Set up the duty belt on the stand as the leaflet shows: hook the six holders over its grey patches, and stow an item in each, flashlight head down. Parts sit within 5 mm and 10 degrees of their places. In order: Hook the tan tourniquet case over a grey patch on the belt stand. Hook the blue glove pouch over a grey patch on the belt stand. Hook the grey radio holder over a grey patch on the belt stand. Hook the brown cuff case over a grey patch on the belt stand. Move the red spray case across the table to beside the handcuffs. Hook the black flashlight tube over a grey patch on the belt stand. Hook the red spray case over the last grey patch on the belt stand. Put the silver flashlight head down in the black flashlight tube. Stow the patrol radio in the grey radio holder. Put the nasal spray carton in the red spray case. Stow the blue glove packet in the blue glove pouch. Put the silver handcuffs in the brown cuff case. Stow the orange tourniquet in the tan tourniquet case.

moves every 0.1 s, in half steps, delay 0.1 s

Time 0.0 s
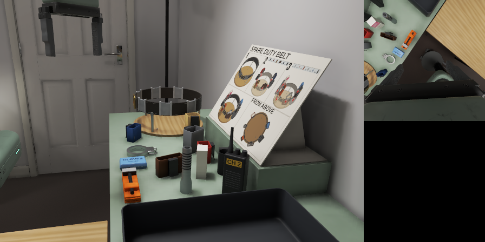C519 R440518420501600492442494419110e350455440

hold
R504500512
R508500532499498498500
R514500554497490495500
R517498568495482489500
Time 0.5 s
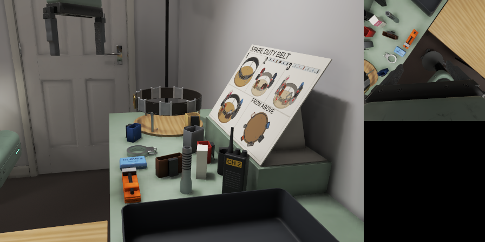C519 R442518426504600491445494417110e350455440

R522498578494474483500
R527498587493468479500
R527498592493464477500
R528498594494462476500
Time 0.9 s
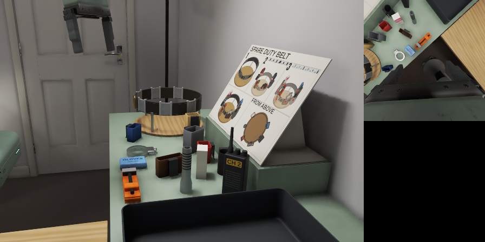C519 R448517445521597488465496406110e346455440

R527498592496460475500
R528496594499460476500
R526496595501462475500
R526496595503464476500
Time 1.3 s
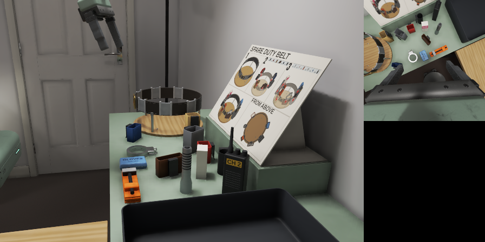C519 R454517467542591496494498400110e344456440

R523496589503468480500
R521498579503476485500
R517500563503486489500
R511500544502494495500
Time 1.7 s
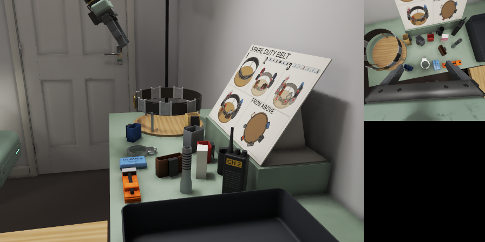C519 R458516484552585506513500401110e347455442

R507498526
hold
R501500502
hold
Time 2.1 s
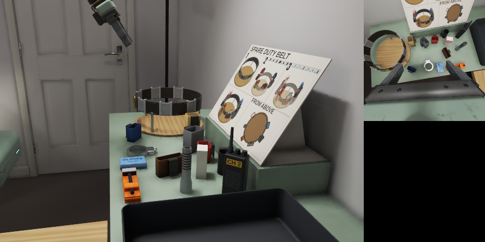C519 R459516488552585507513500401110e348455442

hold
R508500503
R520500508500498500500
R533516517
R549540524502498499460
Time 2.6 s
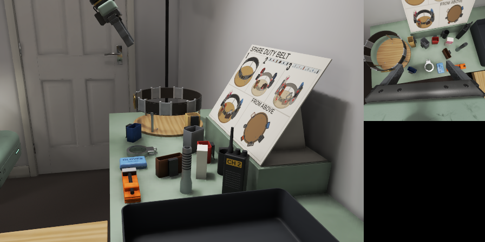C519 R462516489552585507514500401110e353456444

R564562532501496497460
R573578537501496497460
R576584539501494497460
R579588540500492496460
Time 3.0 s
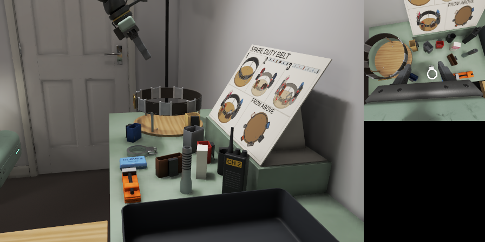C519 R476531496553584509517500401055e370458452

R579590540500494496487
R576590539501494497500
R570580536503494496500
R560570530503494496500
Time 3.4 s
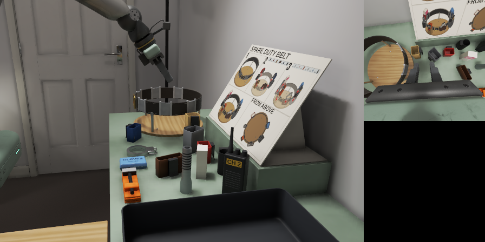C519 R494551505554583512522500402027e390467461

R545552522501496497500
R530536514501498497500
R515518508501498497500
hold
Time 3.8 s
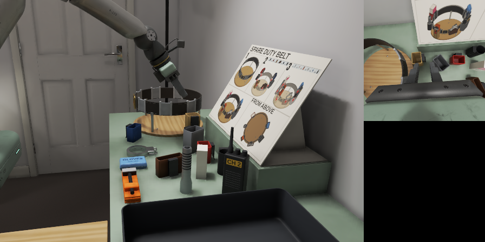C519 R503562510555582514524500403027e399473464

R501500502
hold
R500502500
R508510503
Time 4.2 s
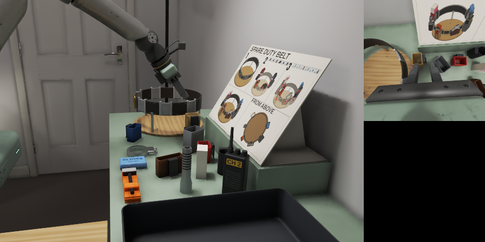C519 R503562510555582514525500403027e399473465

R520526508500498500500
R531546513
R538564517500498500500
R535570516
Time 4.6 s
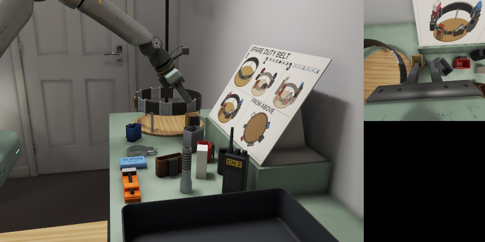C519 R508570512555582515526500403027e407479468

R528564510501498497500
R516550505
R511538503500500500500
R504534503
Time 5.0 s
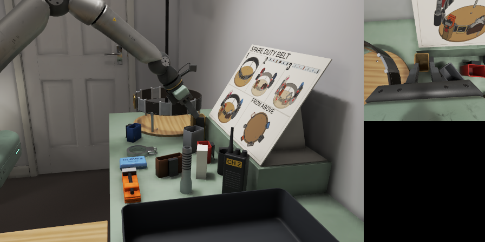C519 R514580514557581516527500404027e412486471

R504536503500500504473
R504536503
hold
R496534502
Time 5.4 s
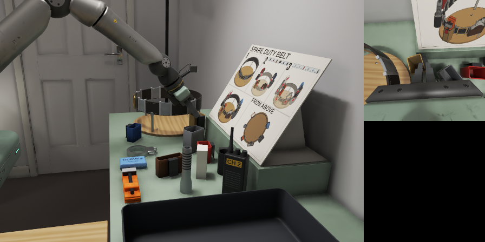C519 R515581514557580515526500404004e413486471

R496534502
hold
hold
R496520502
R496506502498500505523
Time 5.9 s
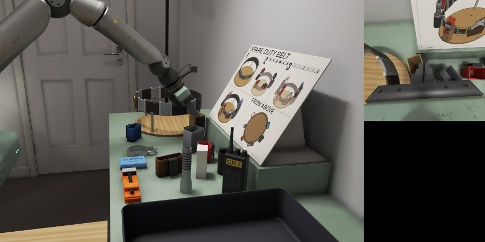C519 R515581514557581516527500404004e412486471

R496502502498500505500
R498500501
R498492501
R496488500
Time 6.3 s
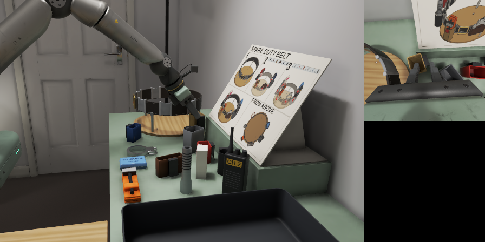C519 R514581514555582515527500404027e413486470

R495478498
R489470497
R482468496e476476497
R478472496
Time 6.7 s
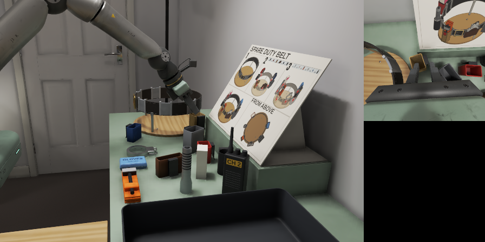C519 R512575514555582515527500404027e409482469

R485484497
hold
hold
hold
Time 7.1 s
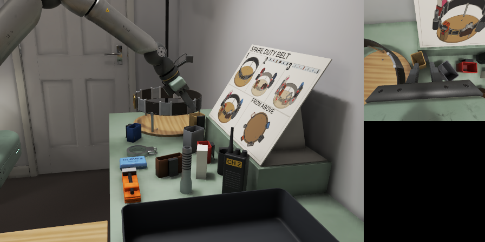C519 R510573513555582515527500404027e407480469

R502482504501494497500
R504470507502488495539
R510484511502482495500
R518508518502478495500e530516467
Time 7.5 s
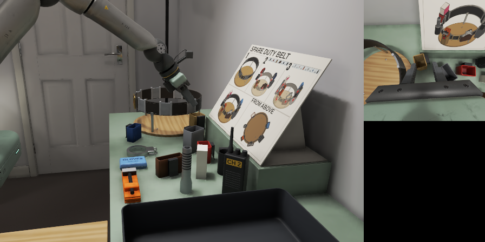C519 R511569515556580521535500406066e408479465

R519520515504482494500e533520467
R511520508504486494500
R503512505
hold
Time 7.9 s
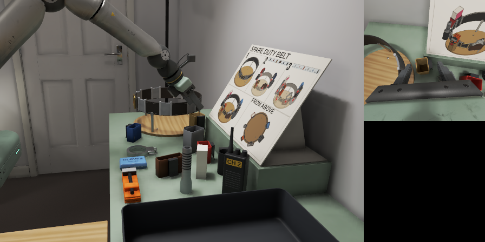C519 R514573517557578528544500410066e413482460

hold
R500500500
R501502502500498500500
R505512504502494499500
R509526504501490497500e525520478
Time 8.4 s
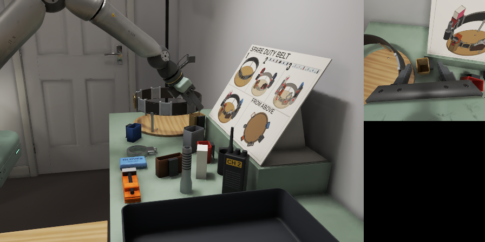C519 R514573518556577529546500411066e414483459

R513538507e531528486
R514544509502498499500e530530501
R512538510e521524505
R509526504e513518504
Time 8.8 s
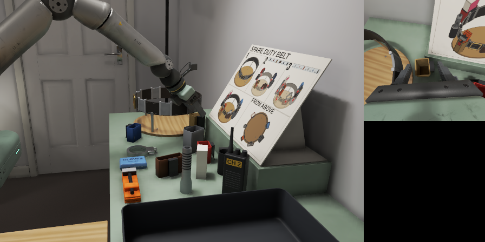C519 R516582519556577532549500413066e420489458

R504514503e509510500
R501504502500500500460
R502502499500500500460
R502502499500500500460
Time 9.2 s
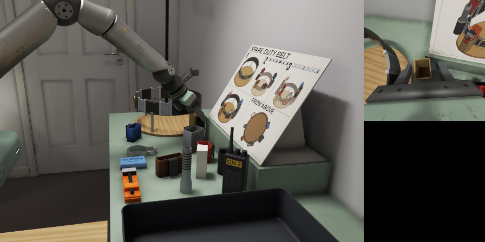C519 R517584520556577532549500413052e421491458

R500502500500500500490
R500502500500500500490
R500502500500500500490
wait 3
R487490493
R477474487
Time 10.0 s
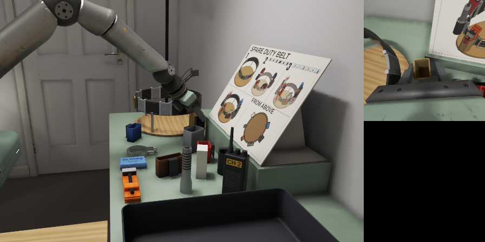C519 R517584519556577532549500413052e420490457

R472452485
R472440485
R472420490
R472404494
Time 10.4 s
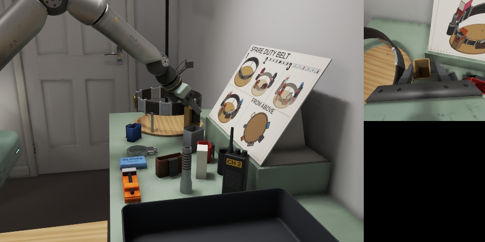C519 R511573516556576532549500413052e413481452

R466394504498496501500
R458394515500490500500e460466458
R447406532500482500500e474480450
R439422547500476500500e490492449
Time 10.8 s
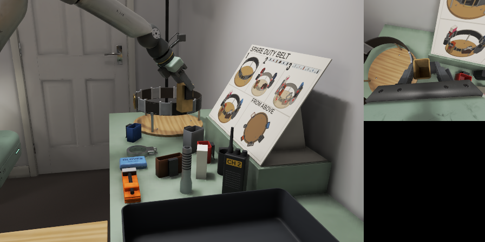C519 R502550518555576534554500416052e404473442

R434442563500472500500e502502461
R430456574501470502500e512510471
R428466580501468502500e519516484
R427472580502468499500e526520489
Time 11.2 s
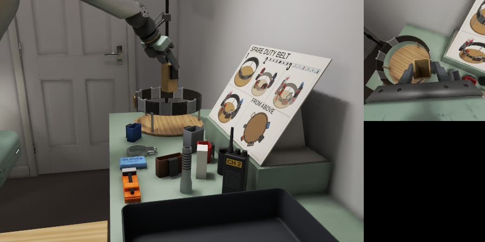C519 R487537533545577545571500429052e406474436

R426480583502468499500e529522499
R426484583500468500500e534528509
R424488584500470500500e534528518
R424492584501470502500e528524528
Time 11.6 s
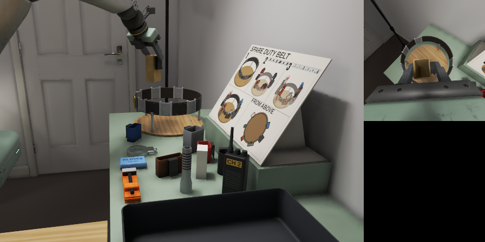C519 R470533551534577555586499448052e412480438

R425500581501470502500e535532534
R430510579500474500500e533534537
R444528562502482499500e521524536
R458542544502490499500
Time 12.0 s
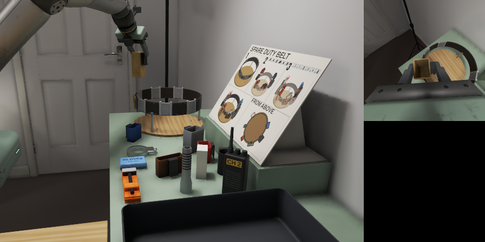C519 R454534569521577561594500467052e419486446

R476542524500494500500
R490532512
R497516504
R498504501
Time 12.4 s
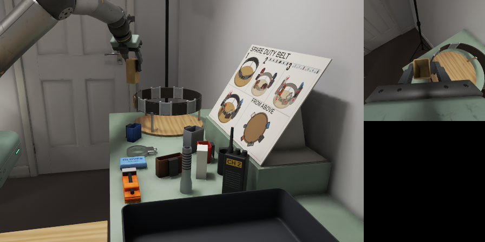C519 R450542574519577561596500471052e420487449

hold
R500500500
R500502500
R498518501
R496536502
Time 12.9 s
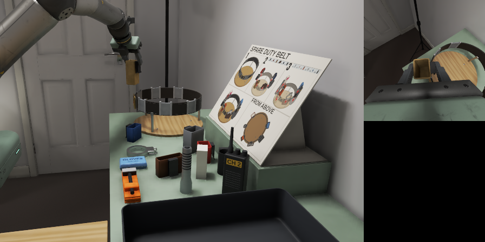C519 R449543574519577561596500471052e420488450

R496546502
R498550501
R500552500
R499552498501500502500
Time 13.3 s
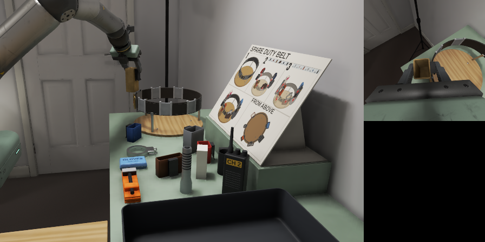C519 R449554574519577561596500471052e421489451

R500542500
R500534500
R500530500
R501530497
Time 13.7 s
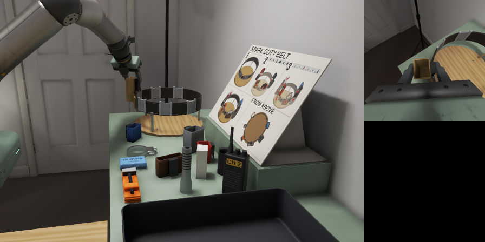C519 R449563574519576562596500471052e422491453

R500536500
R500546500
R500540500
R500530500
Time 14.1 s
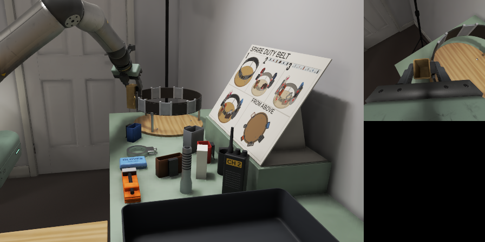C519 R449572574519576562596500471052e423493455

R500516500
hold
hold
R499500498500500500515
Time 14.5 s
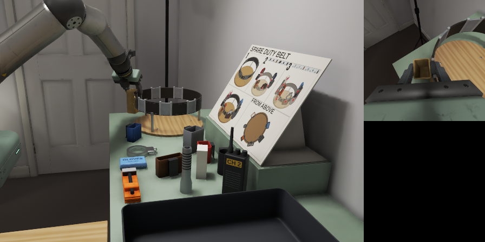C519 R449574574519576562596500471052e423493456

hold
hold
hold
R500490500
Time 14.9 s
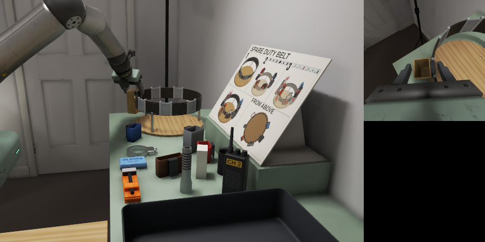C519 R449574574519576562596500471067e423493456

R499472498
R499456489
R500444478
R502452456498502501500
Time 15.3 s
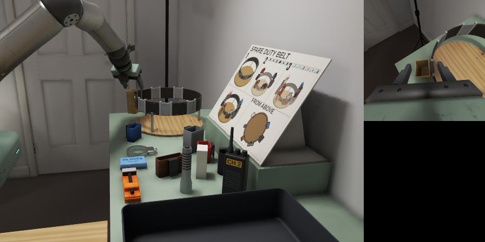C519 R449565571519576562596500471067e422490451

R507472431496504502500
R512492410496504502497
R514506396496504500500
R515518389495504503500e489498409
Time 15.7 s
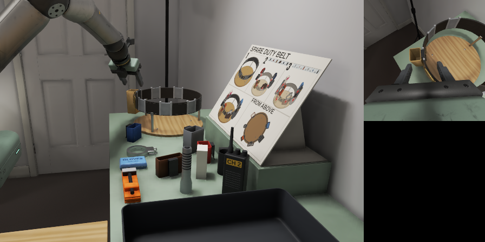C519 R451562552521578559595500467064e417485435

R514524387495504503500e499518402
R516532391495506503500e495520408
R514540396495506503500
R511550416496504502500
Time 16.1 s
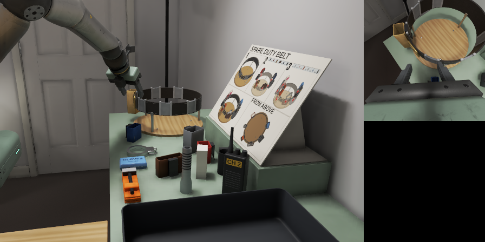C519 R454569528521581555593500464064e416488415

R508558442496504502500
R503554467
R502542483
R503524492
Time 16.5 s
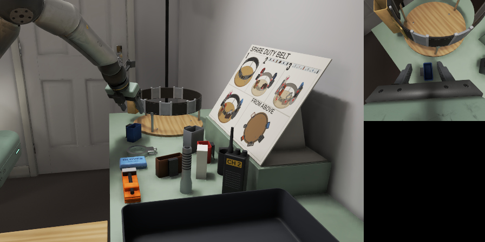C519 R456581518522582554593500462064e416490412

R500510500
hold
R500500500
hold
R500510500
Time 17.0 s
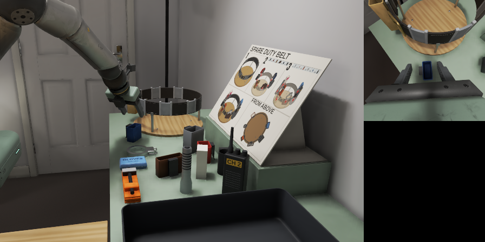C519 R456582518522582553592500462064e416490413

R499526498
R499540498
R501550497500502500500
R500548500
